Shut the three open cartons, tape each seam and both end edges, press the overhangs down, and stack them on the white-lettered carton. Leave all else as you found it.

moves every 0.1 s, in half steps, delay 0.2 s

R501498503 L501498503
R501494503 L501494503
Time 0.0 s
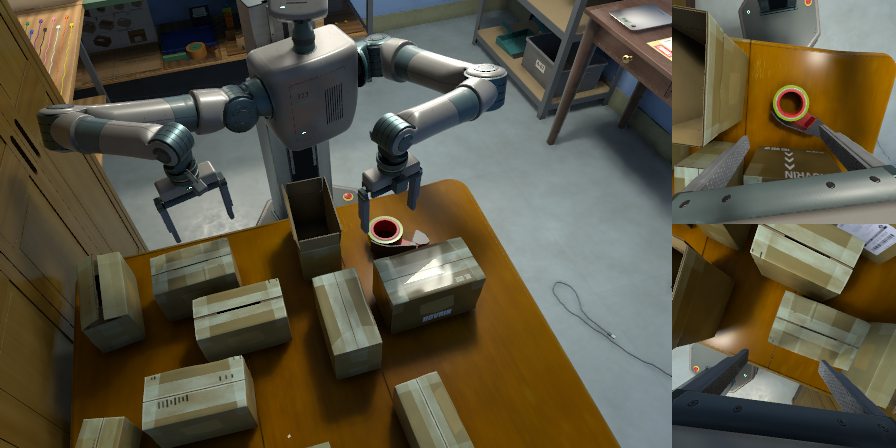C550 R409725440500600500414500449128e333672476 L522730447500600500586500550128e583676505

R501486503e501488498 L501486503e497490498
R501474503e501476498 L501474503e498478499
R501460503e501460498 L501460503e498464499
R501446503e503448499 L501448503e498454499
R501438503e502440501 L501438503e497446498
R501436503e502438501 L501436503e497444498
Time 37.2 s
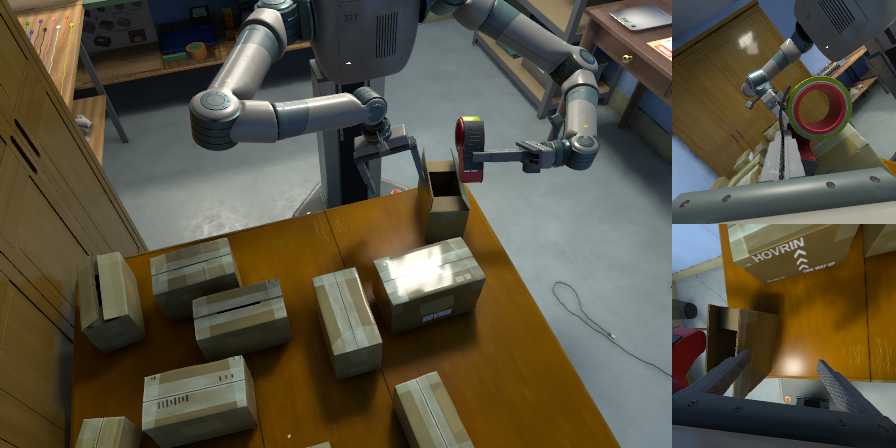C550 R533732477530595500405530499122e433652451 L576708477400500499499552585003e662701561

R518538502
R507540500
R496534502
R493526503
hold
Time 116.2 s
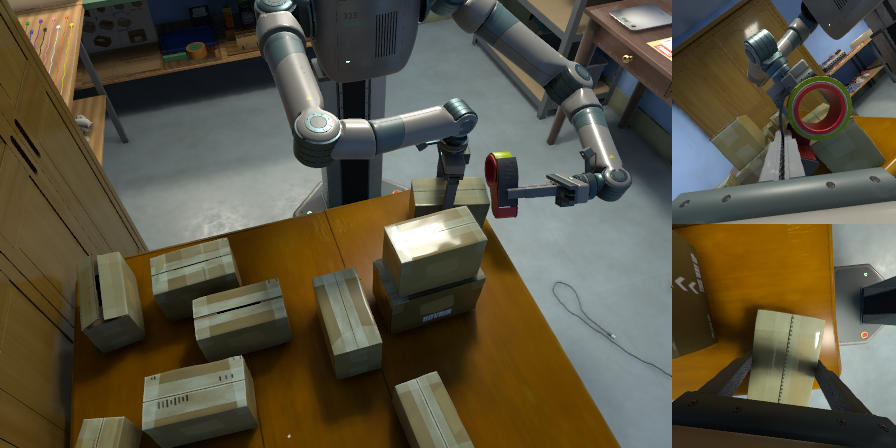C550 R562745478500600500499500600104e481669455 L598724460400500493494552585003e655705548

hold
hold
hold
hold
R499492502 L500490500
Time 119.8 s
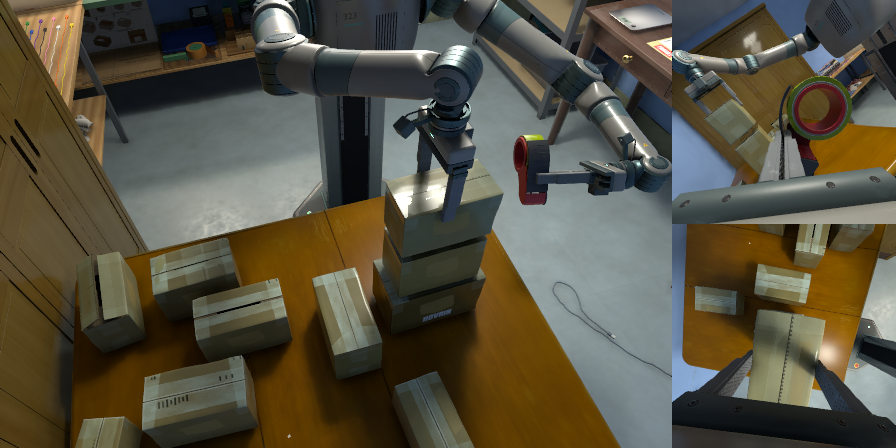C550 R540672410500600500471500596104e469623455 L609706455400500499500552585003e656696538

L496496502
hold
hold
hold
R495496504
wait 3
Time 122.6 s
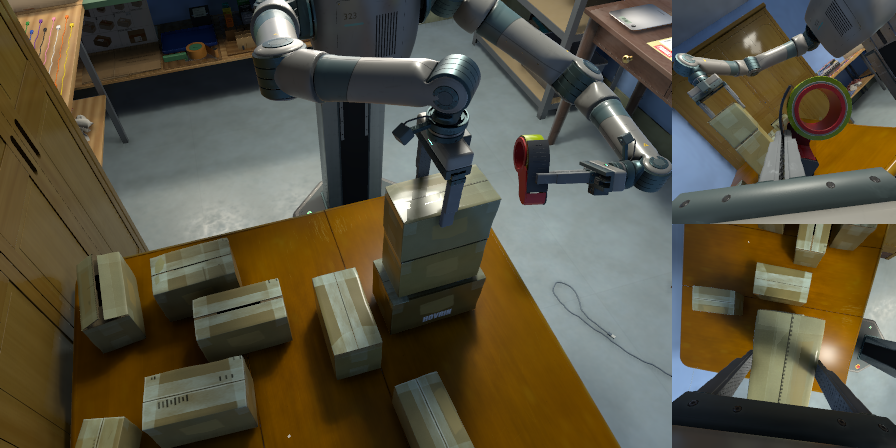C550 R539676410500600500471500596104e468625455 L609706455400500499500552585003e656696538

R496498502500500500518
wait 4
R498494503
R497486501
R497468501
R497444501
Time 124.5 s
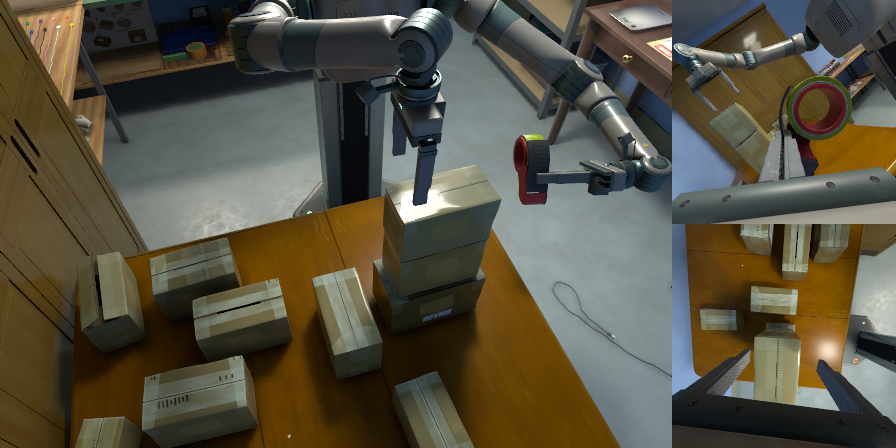C550 R521658410500600499485501599122e450614457 L609706455400500499500552585003e656696538

R359548504503532499500
R360548502503530499500
R358548501503530499500e383532521
R358550501500530500500e386530528
R360550502500530500500
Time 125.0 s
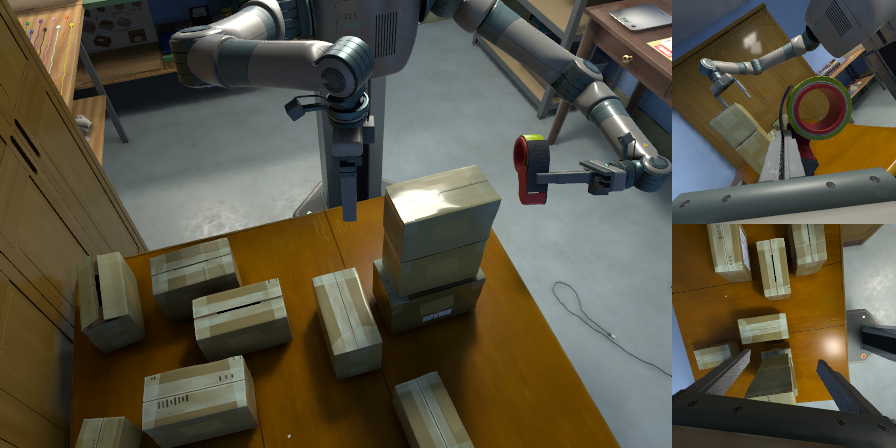C550 R490669410501600500508500600122e423621460 L609706455400500499500552585003e656696538

R361550503500530500500
R360548502502530501500
R360550502502532501500
R360548502500532500500
R361548503500530500500
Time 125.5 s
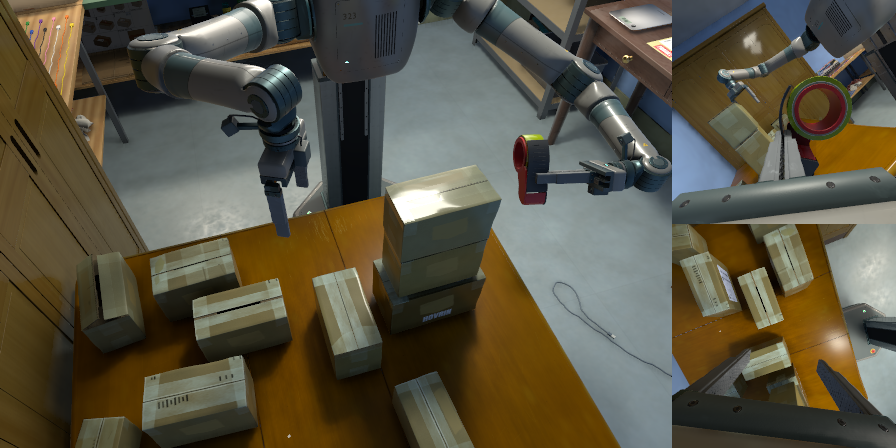C550 R465679410500600500527500596122e401628467 L609706455400500499500552585003e656696538

R360548502500530500500e424530547
R361550503500530500500
R361548500499530502500
R362548501499530502500
R362548501499530502500
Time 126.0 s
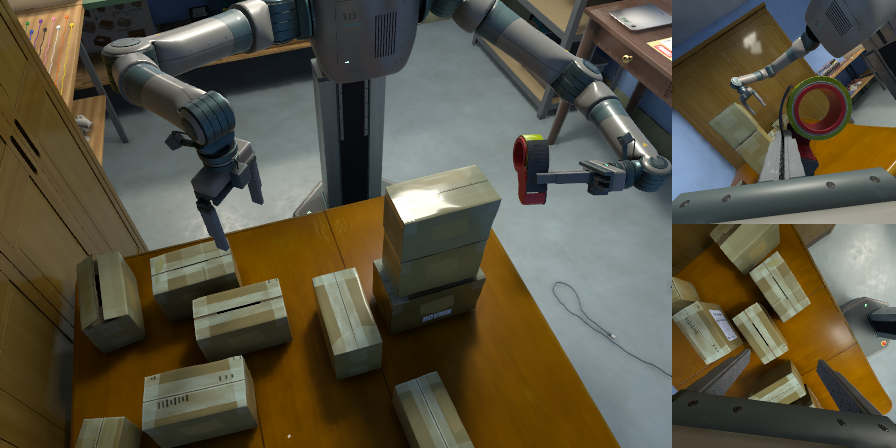C550 R437689410501600500547500588122e383635478 L608706455400500499500552585003e656696538

R362548501500532500500
R360548502500532500500
R360548502500530500500
R360548502499530502500e465520537
R362548501499530502500
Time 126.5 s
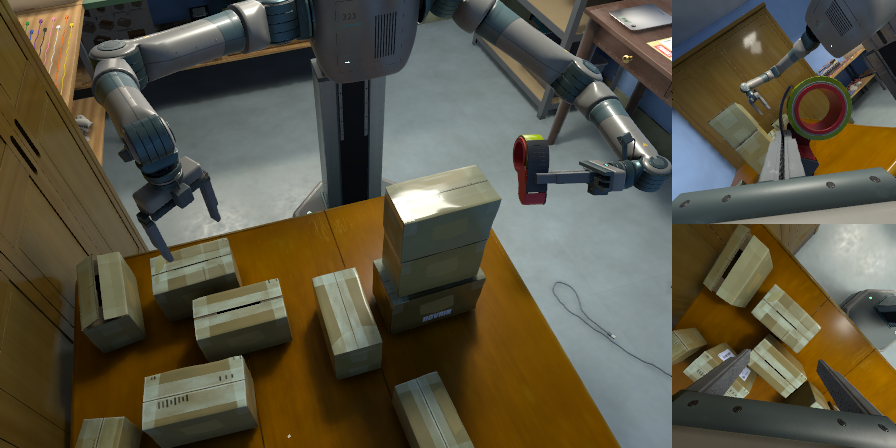C550 R409699410501600500565499576122e372642488 L608706455400500499500552585003e656696538

R362548501501530503500
R362548501499530502500
R362548501499530502500
R362548501499530502500
R367548502500530500500
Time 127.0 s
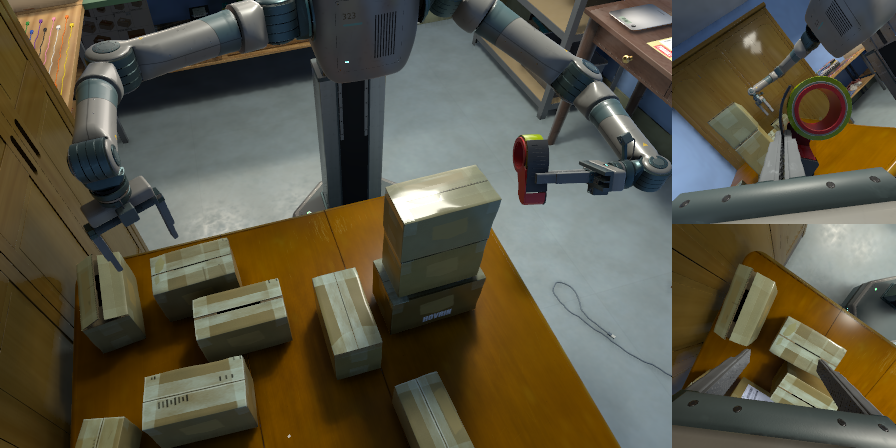C550 R381709410501600500580499561122e367646495 L608706455400500499500552585003e656696538

R371548502500528500500
R386546502499526502500
R405542502499522502500
R431534502498516503500
R454524502499510502500
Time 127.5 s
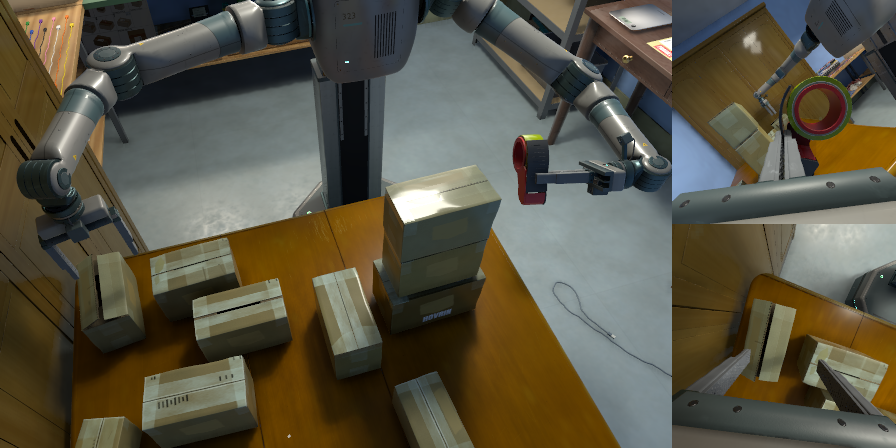C550 R353721410501600500591499542122e367650494 L608706455400500499500552585003e656696538

R473516502499506502500
hold
hold
hold
hold
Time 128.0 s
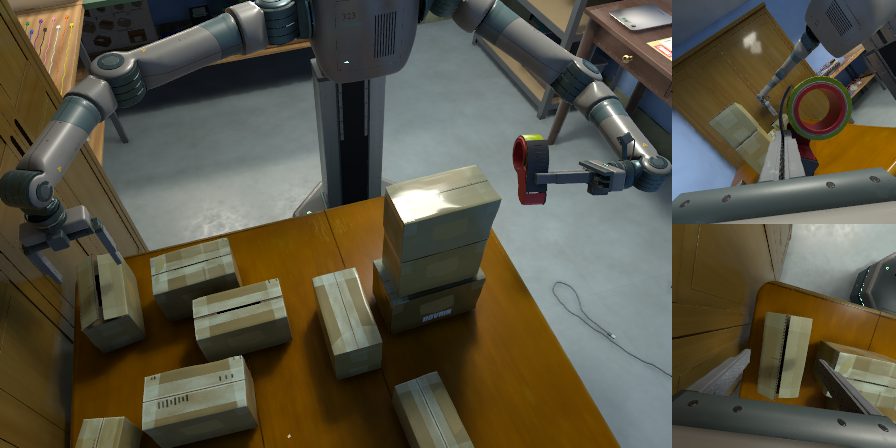C550 R346725410501600500593499538122e368652492 L608706455400500499500552585003e656696538

hold
R502496504
R505496503
R507496504
hold
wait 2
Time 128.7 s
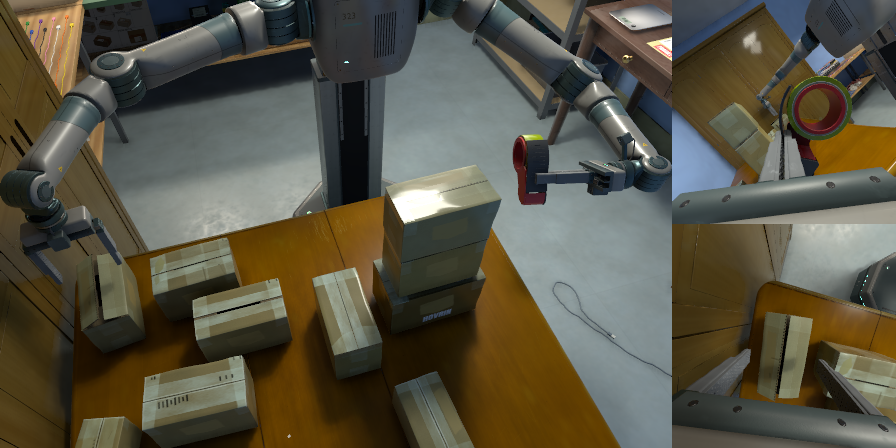C550 R347725410500600500593500538122e368652493 L608706455400500499500552585003e656696538

R503504502
R502516504
R502532504
R501546503
R501556503
R500560504
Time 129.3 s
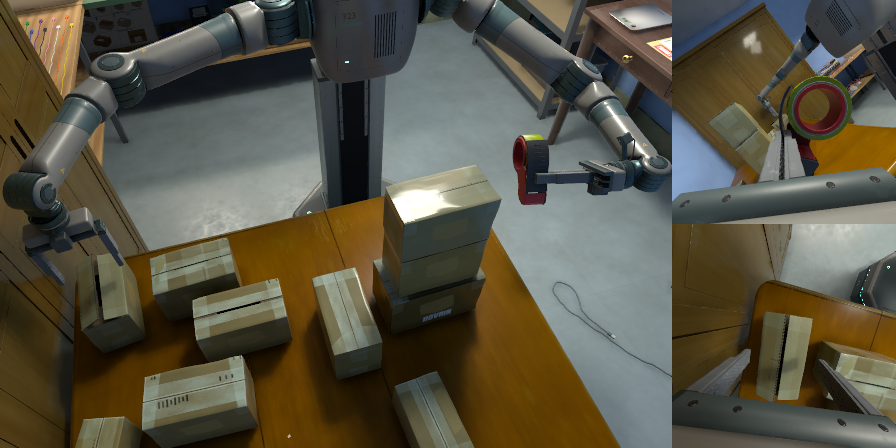C550 R347729410501600500593500538122e368653493 L608706455400500499500552585003e656696538

R501562503
R502558504
R502550504
R502536504
R501520503
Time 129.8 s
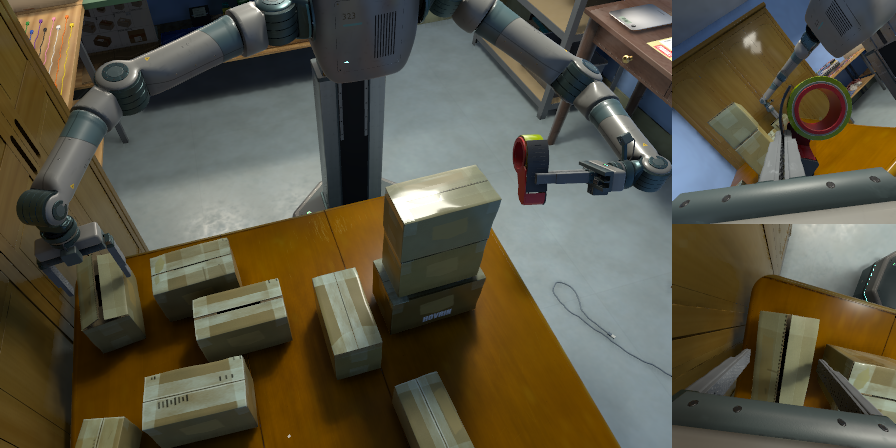C550 R347740410501600500593499537122e369658491 L608706455400500499500552585003e656696538

hold
hold
R502496504500500500480
R502496504
hold
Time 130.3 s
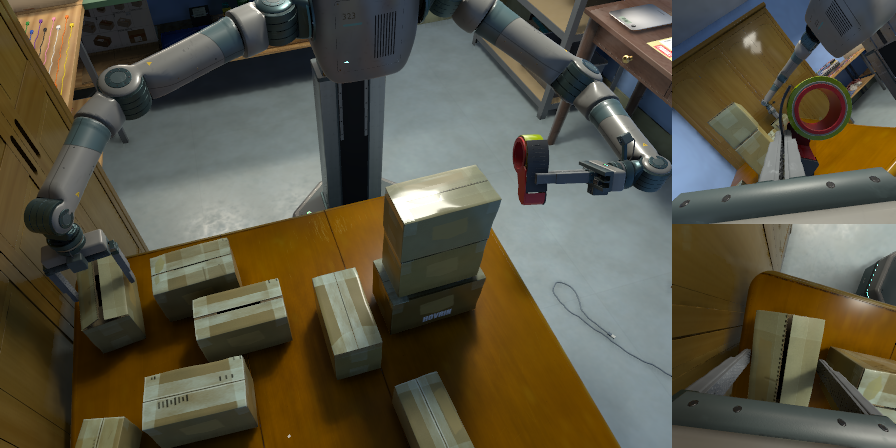C550 R347745410501600500593500538122e370659491 L608706455400500499500552585003e656696538

hold
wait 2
R502490501
R502482501
R502466501
R501446503
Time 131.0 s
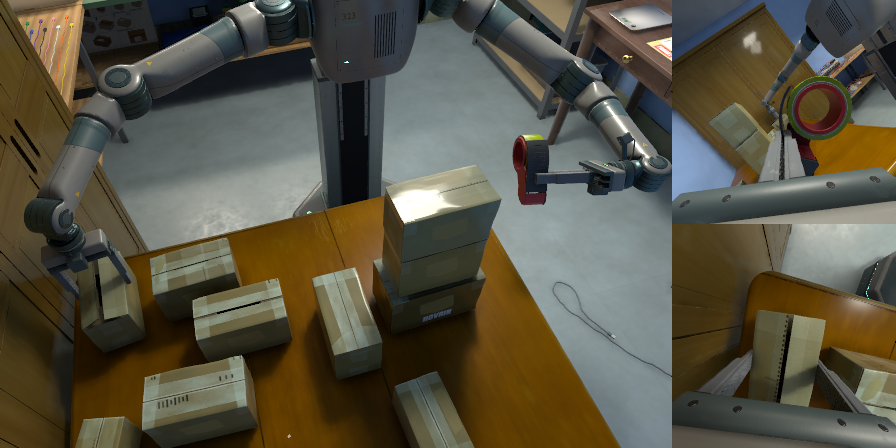C550 R347743410501600500593499538104e370659491 L608706455400500499500552585003e656696538

R501420503
R502404504
R502422504
hold
hold
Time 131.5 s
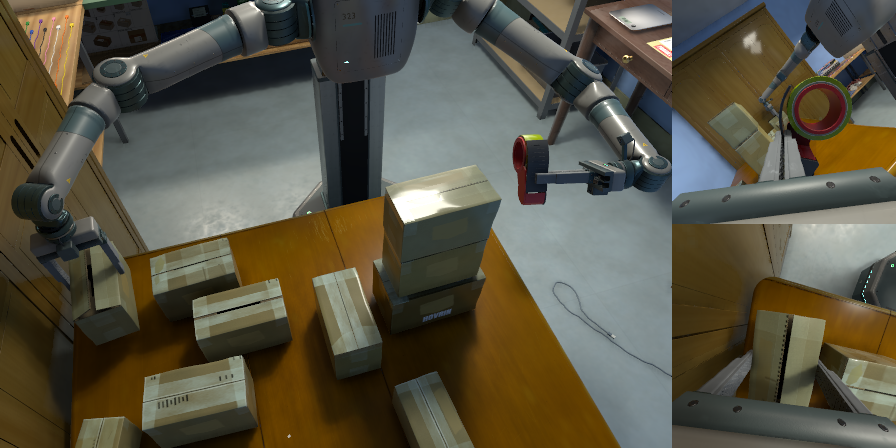C550 R347730410501600500593500538104e368654493 L608706455400500499500552585003e656696538

R501494503
hold
hold
R501448503
R502402504
R503364502e507450497
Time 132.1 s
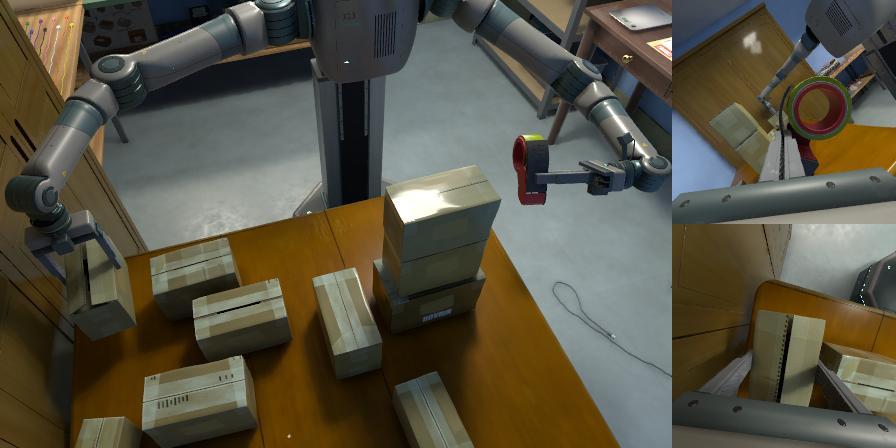C550 R347728410501600500593499538104e368653493 L608706455400500499500552585003e656696538

R508356505499498502500e507444493
R520366510500492500500
R535384515500486500500
R557412522500478500500
R579440528502472501500
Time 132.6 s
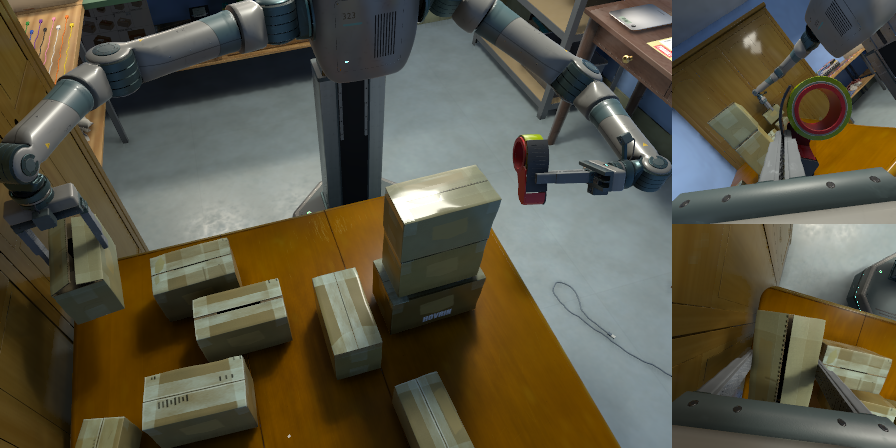C550 R350701411501600500591500541104e367643494 L608706455400500499500552585003e656696538

R607468536500464500500
R624488542500456500500
R637502548500452500500
R644510550501448498500
R646512549501448498500
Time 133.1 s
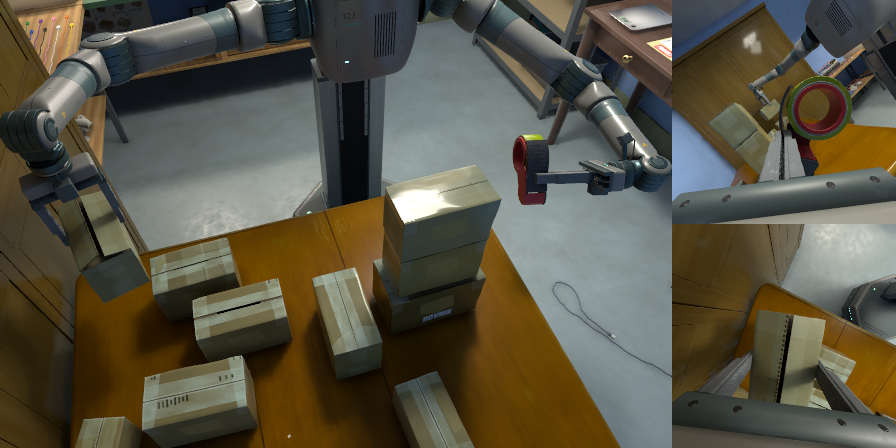C550 R367694416499600499580501559104e363643501 L608706455400500499500552585003e656696538

R645514551501448498500e500500500
R648514550501448498500e506498490
R647514552502448497500e512496481
R648514550502448497500e516496475
R648514550502448497500e524490465
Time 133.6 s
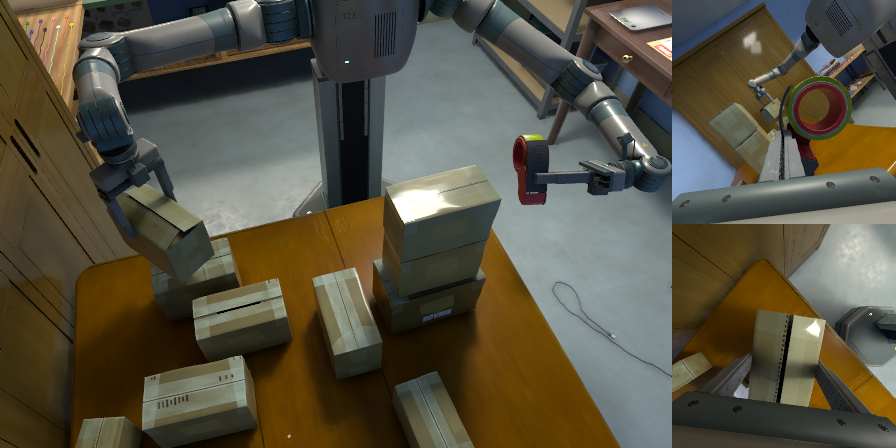C550 R396697425499600499554501584104e362644502 L608706455400500499500552585003e655696538

R648516550501448498500
R648516550501448498500
R646514549501448498500
R646514549501448498500
R645516551501448498500
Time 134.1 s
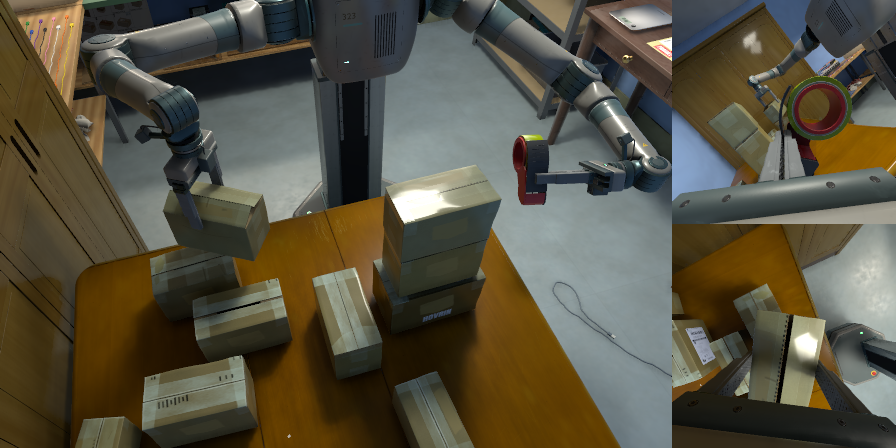C550 R428700435499600499517501598104e367642495 L608706455400500499500552585003e656696538

R645520551501448498500e567488426
R644524550501448498500e573486425
R642528548501448498500e581486423
R640534547501448498500
R638538546501448498500
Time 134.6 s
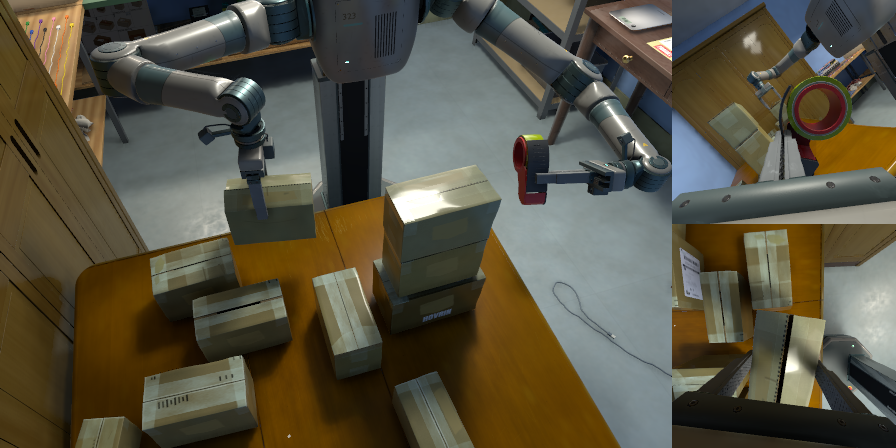C550 R454704443499600499485500599104e380640480 L608706455400500499500552585003e656696538

R637540548501448498500
R637542548501448498500
R637542548501448498500e618514428
R637544548501448498500e627512433
R636544547501448498500
